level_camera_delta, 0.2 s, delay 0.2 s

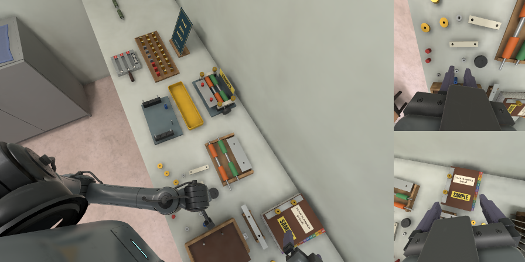R 337 700 -127, 38 82 43, 75 0 -66, 94. L -2 782 21, 0 100 0, 95 0 32, 26. Base. Head 42 69. Camera 902, 0 93 36, 100 0 0

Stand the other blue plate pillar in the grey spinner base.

R500500500 L532520412499488500500 B500500500
